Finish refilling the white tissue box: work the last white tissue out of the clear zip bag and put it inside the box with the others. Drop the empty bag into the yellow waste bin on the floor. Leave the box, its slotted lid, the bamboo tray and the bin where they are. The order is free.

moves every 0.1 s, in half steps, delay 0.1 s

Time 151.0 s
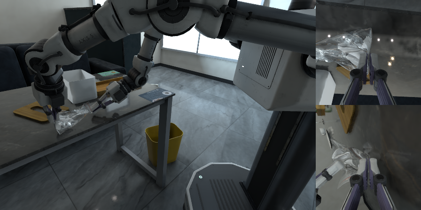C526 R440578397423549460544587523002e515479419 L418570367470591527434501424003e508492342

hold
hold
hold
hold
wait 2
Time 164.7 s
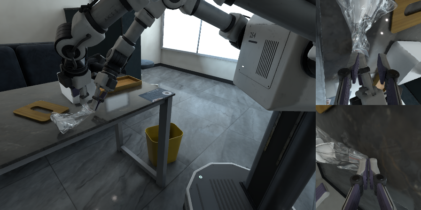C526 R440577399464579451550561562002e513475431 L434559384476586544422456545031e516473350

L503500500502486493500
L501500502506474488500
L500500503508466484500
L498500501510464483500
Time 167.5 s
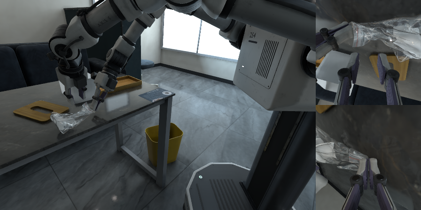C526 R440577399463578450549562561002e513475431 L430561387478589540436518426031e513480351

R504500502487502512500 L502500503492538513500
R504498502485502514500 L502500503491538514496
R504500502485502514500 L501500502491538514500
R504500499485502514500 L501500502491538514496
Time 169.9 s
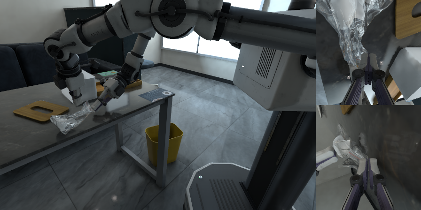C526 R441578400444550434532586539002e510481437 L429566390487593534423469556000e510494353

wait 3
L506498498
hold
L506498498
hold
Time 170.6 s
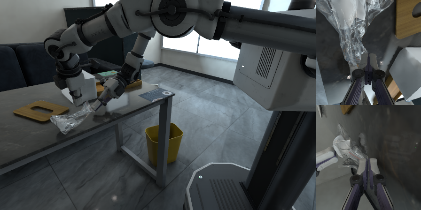C526 R441578400444550434532586539002e510481437 L429566390487593534423469556000e510494353

hold
L507512500
L510528500503500500500
L512536499
L512534496
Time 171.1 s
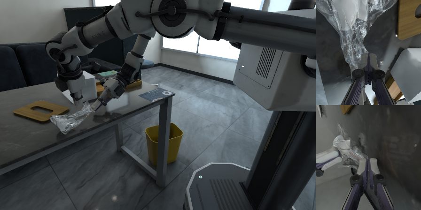C526 R441578400444550434532586539002e510481437 L430570390487593535423468555000e510495353

L514528495
L515524494
L517522492
L514522492500498500515
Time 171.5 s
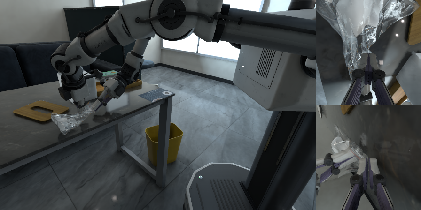C526 R441578400444550434532586539002e510481437 L432576389487593536423468555000e510495353

L511514494
L506504498500500500530
L504496499
L504494499500500500517
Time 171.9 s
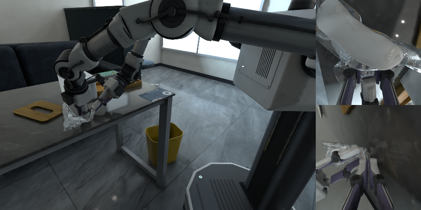C526 R441578400444550434532586539002e510481437 L433578388487593536423468555030e510494352

hold
L504496499500500500519
L503496498
L503496498
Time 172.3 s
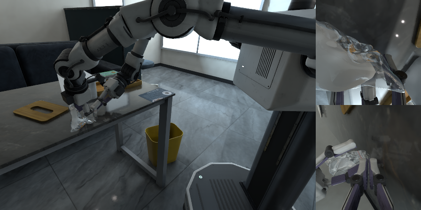C526 R441578400444550434532586539002e510481437 L433578388487593536423468555056e510494352

hold
hold
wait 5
L504500499
L503502498
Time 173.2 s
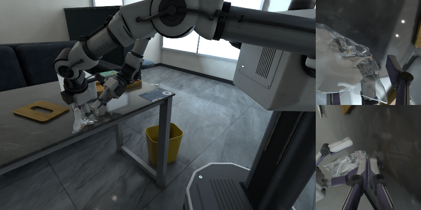C526 R441578400444550434532586539002e510481437 L433578388487593535423468555060e510494352

L502502493
L499500488
L499500486
L498500484
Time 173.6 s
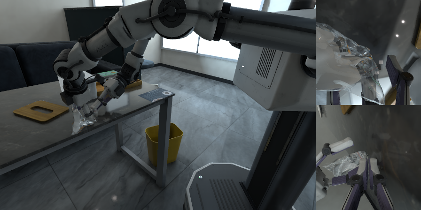C526 R441578400444550434532586539002e510481437 L432578387487593535423468555060e510495351

L500500483
L501498484
L502498489
hold
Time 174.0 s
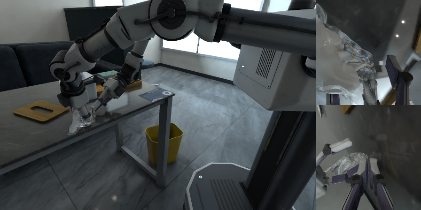C526 R441578400444550434532586539002e510481437 L432578384487593536423468555060e509495350

hold
hold
hold
hold
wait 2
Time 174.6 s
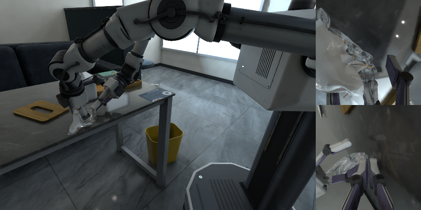C526 R441578400444550434532586539002e510481437 L431578384487593535423468555060e509495350

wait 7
L504498505
L503498510
L504498515
L504500515
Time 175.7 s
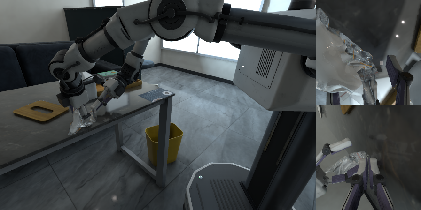C526 R441578400444550434532586539002e510481437 L431578385487593535423468555061e510496351

L503502510
L502504503
L504508499
L504510499501500502500
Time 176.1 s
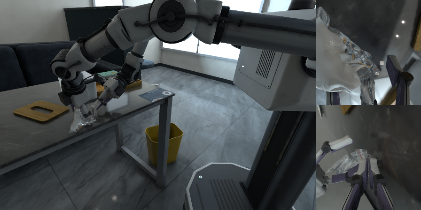C526 R441578400444550434532586539002e510481437 L431578387487593535423468555061e510496351

hold
hold
hold
hold
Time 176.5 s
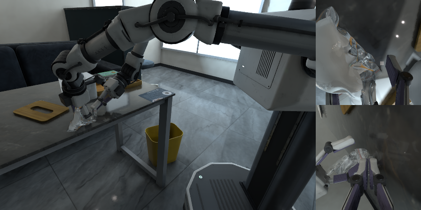C526 R441578400444550434532586539002e510481437 L431579387487593535423468555059e510497351

hold
hold
hold
hold
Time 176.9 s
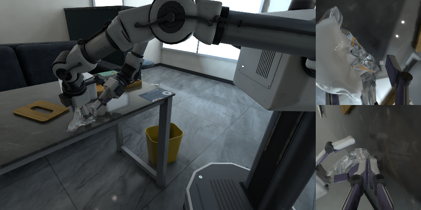C526 R441578400444550434532586539002e510481437 L431579387487593535423468555059e510497351

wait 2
L501502494
L499502488
L496502485
L495502484
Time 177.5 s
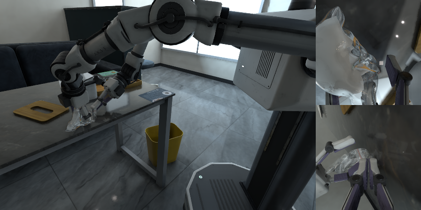C526 R441578400444550434532586539002e510481437 L431579386487593535423468555058e509497351

L495500484
L496500485
hold
hold
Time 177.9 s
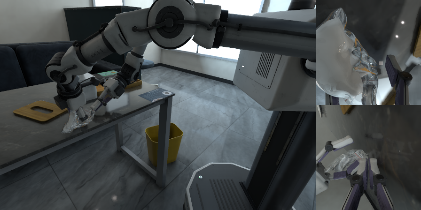C526 R441578400444550434532586539002e510481437 L429580383487593536423468555058e509499349

hold
hold
L509500508
L513500518
L518498527
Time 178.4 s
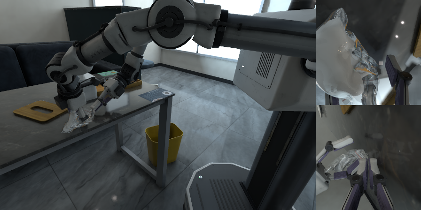C526 R441578400444550434532586539002e510481437 L430580384486593535423468555058e509499349

L518498527
L512492516
L509484506
L509472498
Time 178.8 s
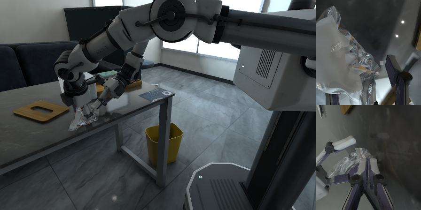C526 R441578400444550434532586539002e510481437 L432579388486593535423468555059e510495352

L511462494
L514456495
L514454495
L511468494
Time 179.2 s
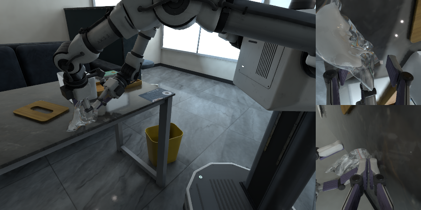C526 R441578400444550434532586539002e510481437 L434572387486592536423467555060e511489353

hold
hold
hold
L503498500
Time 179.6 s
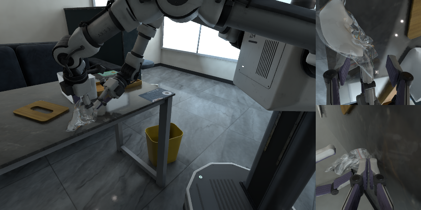C526 R441578400444550434532586539002e510481437 L434569387486592536423468555060e512485353

hold
hold
hold
hold
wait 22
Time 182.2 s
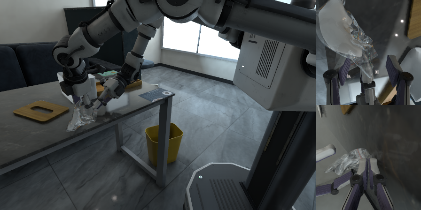C526 R441578400444550434532586539002e510481437 L434569387486592536423468555060e512485353

hold
hold
L508480494494516502489
L514466489489530506482
L513466490488538507500
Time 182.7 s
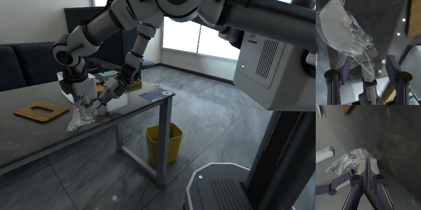C526 R440578400444550434532586539002e510481437 L435566386488593534429468563042e513483353

L510480493486538505497
L506492495486540505500
L506496495485540506496
L506496495485540506500
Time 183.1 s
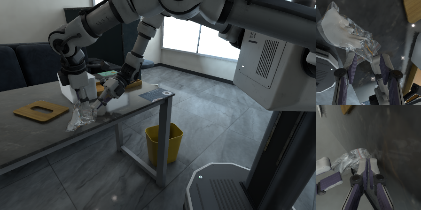C526 R441578400444550434532586539002e510481437 L436564385492596528448472580036e513484353

L505494494486538508497
L505496494488538507500
L505496494486538505496
L505500496486538505500
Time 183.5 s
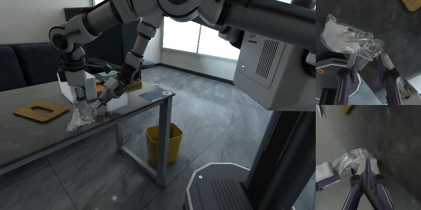C526 R441578400444550434532586539002e510481437 L436563384494598521472478594029e513485355

L505502496486540505497
L505502496485540506500
L505502496486538508500
L505506496488538507500
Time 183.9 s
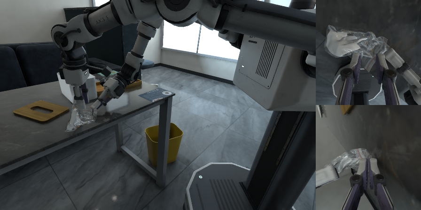C526 R441578400444550434532586539002e510481437 L437564384495599511503489599025e513487357

L505512496488538507500
L505520496485540506500
L506524498486536505500
L506516498491524504500
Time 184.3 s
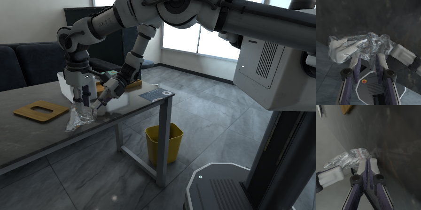C526 R441578400444550434532586539002e510481437 L437568383493600504529498596025e513489359

L506506498
hold
hold
hold
hold
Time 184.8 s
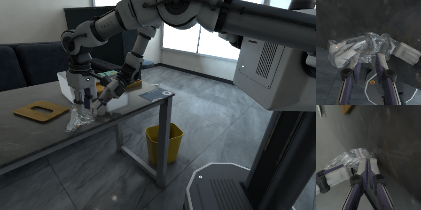C526 R441578400444550434532586539002e510481437 L437569383492600502534500594025e514489360

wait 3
L502516499
L498532501
L497542500
L497540500503498500500
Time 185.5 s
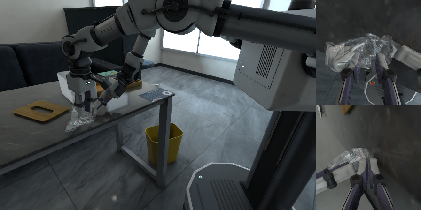C526 R441578400444550434532586539002e510481437 L436574383492600502534500594025e513494359

L500532500
L504524502
L506518501
L506514501
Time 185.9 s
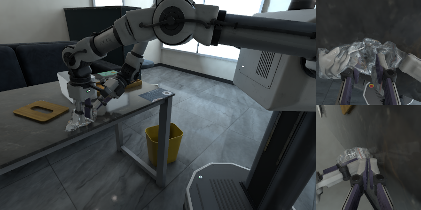C526 R441578400444550434532586539002e510481437 L436579384492600504533499594025e512498359

L504508499
L504504499
hold
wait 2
L504504499500500500490
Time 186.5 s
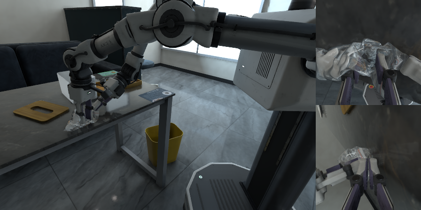C526 R441578400444550434532586539002e510481437 L436580384492600503533499594025e512500359

L504504499500500500490
L504504499500502500490
L504504499500502500492
L504504499500500500493
